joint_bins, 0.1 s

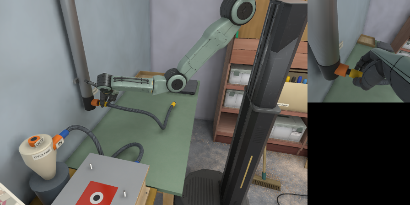R joints -21 35 65 -43 -97 120, 735 79 246, 39 -5 -92, -13 -99 0, 23, tips 19 33 148, 31 75 150, 8 75 150, -13 52 67. Torso joints 831. Base. Camera 237 980 838, 19 -84 -52, -98 -21 -1

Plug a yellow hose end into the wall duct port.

128 129 126 128 129 128 18 129 128 128 128 127 127 128 129 129 128 128 128 128 128 128 128
